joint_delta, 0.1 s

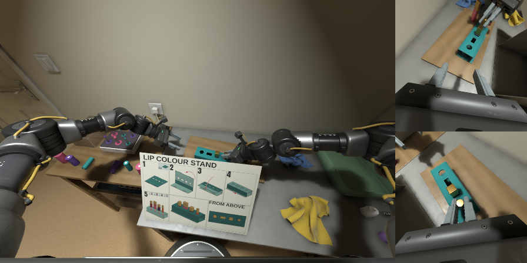R joints 80 45 -110 116 -24 -26 -88, 523 -142 887, 42 51 -75, 77 -64 0, 15. L joints 76 36 -96 85 -36 22 -125, 580 101 912, 2 -77 -64, -100 -3 0, 60. Torso joints 763. Base. Camera 131 0 1460, 70 0 -72, 0 -100 0

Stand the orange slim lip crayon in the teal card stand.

R494499500495506499493497 L500500500499500500500500 B500500500
